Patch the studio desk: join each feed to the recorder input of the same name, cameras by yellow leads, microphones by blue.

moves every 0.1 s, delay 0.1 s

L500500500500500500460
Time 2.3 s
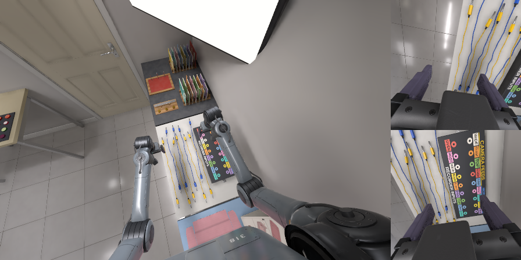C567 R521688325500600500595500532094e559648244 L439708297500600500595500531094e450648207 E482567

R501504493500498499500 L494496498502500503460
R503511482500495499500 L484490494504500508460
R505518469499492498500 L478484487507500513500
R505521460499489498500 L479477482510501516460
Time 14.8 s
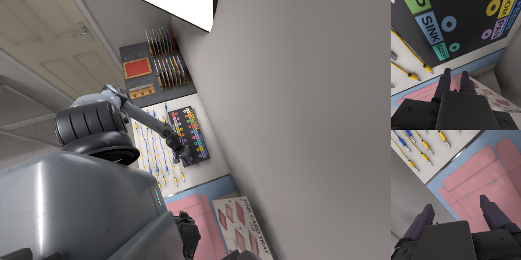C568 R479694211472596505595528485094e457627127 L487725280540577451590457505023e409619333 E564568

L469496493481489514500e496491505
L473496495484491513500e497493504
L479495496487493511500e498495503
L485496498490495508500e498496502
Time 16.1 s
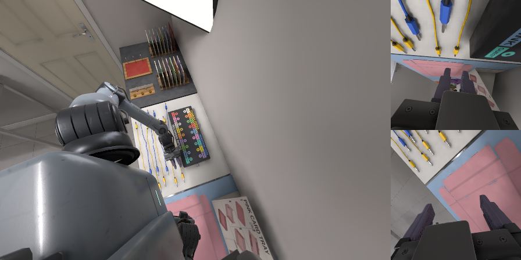C568 R479694211473596505595528485094e458627127 L472726274531567433594490533023e408618334 E564568

L508527482500501500500
L508527483
L506524485
L505519489
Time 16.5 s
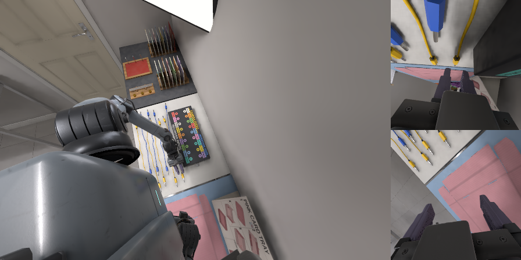C568 R479694211473596505595528485094e457627127 L476738266531566432594489532023e414629325 E564568

L503514493
L502510496
hold
L500501499
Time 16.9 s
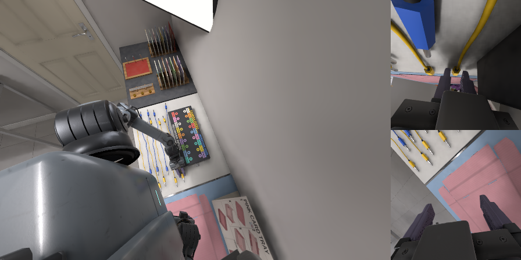C568 R479694211473596505595528485094e457627127 L478745262531567432594489532023e418634321 E564568

L500501500501500500477
hold
hold
hold
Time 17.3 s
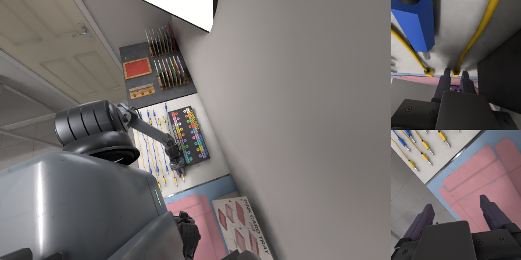C568 R479694211473596505595528485094e457627127 L478745262531567432594489532023e418634320 E564568

hold
L500500500
hold
hold
L500486501501501500500
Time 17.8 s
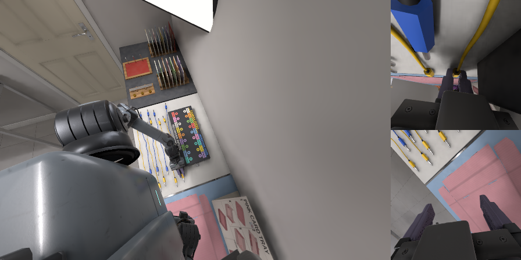C568 R479694211473596505595528485094e457627127 L478745262531567433594489532014e418634321 E564568

L501471504504503499500e489482519
L501465514510508498500
L502466523516514497500
L503469531520516495500
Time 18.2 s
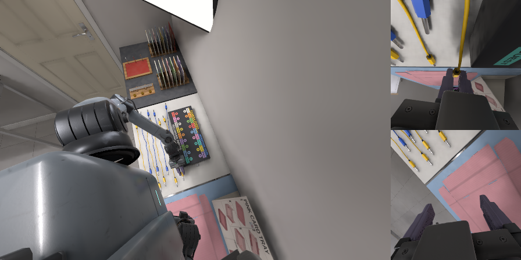C568 R479694211472596505595528485094e457627127 L478733266526574438596484522014e414627328 E564568

L504473537522517494500
L504477543522517493500
L506480547522517492500
L506483551522517492500
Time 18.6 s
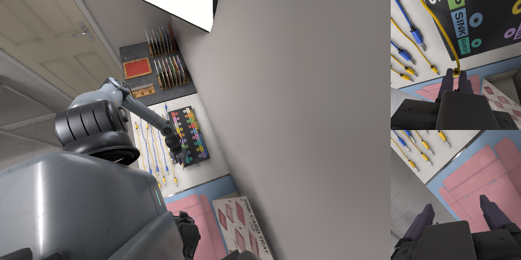C568 R479694211473596505595528485094e457627127 L479722283521589460596473490014e413615339 E564568

L506486552521517492500
L506488553521517491500
L506490554521517491500
L506493554521517491500
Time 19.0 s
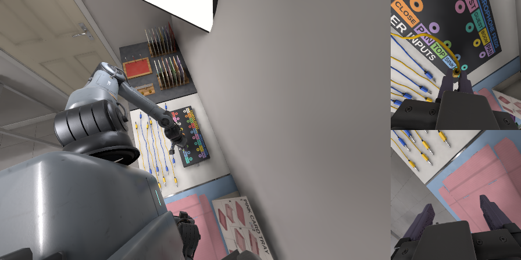C568 R479694211473596505595528485094e457627127 L482715307525596484585471456014e412603346 E564568

L507494552522517490500
L506497550522517490500
L506499548521517490500
L506501546520517489500
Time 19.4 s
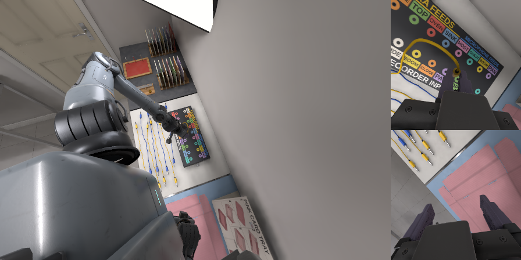C568 R479694211473596505595528485094e457627127 L484714329537593507566479428014e410595349 E564568

L505504543520517489500
L505507536518516489500
L505509527515515489500
L503510519512512491500
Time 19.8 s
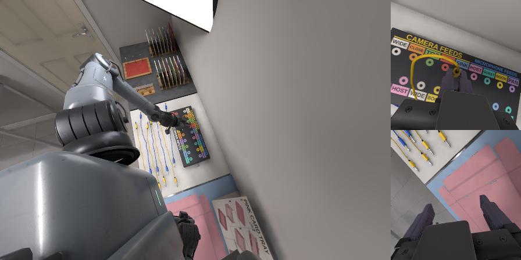C568 R479694211473596505595528485094e457627127 L486715347555581521543494410014e408595348 E564568

L502510513509508493500
L501509507504504496500
L500507503
L500504501500500500500
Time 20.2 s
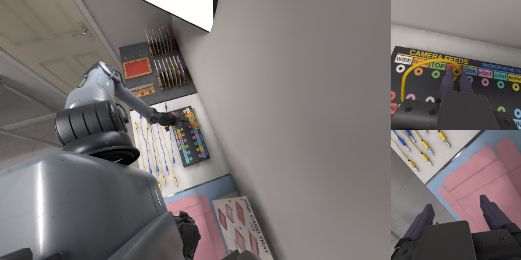C568 R479694211473596505595528485094e457627127 L487719352564574523533500406014e408601345 E564568

hold
hold
hold
L500504500
L500507500e504505499
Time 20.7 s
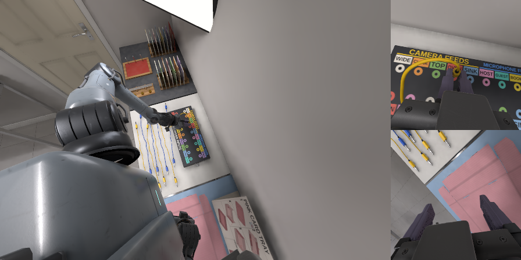C568 R479694211473596505595528485094e457627127 L487720352564574523533501406014e408603345 E564568

L500509500
L501509500
L500508499
L500506500
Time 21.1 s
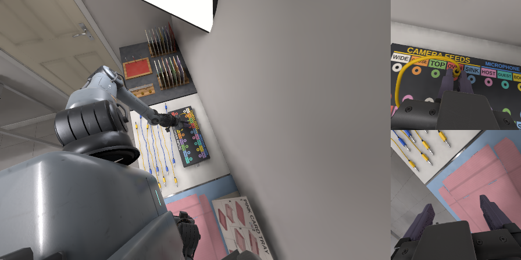C568 R479694211473596505595528485094e457627127 L487724352564574522533500406014e409605344 E564568

L500504501
L500502500
hold
hold
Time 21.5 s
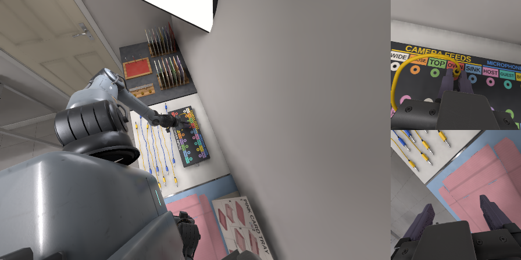C568 R479694211473596505595528485094e457627127 L487726352564574523533501406014e410607343 E564568

L499502500
L499506500
L499509500
L500510500500500501500
L500512500
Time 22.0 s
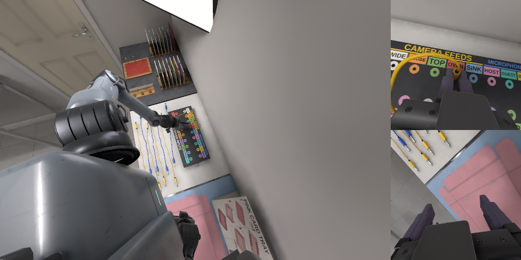C568 R479694211473596505595528485094e457627127 L487728352564573522533500406014e410609342 E564568

L499511500
L498514499
L498516499
L499514499
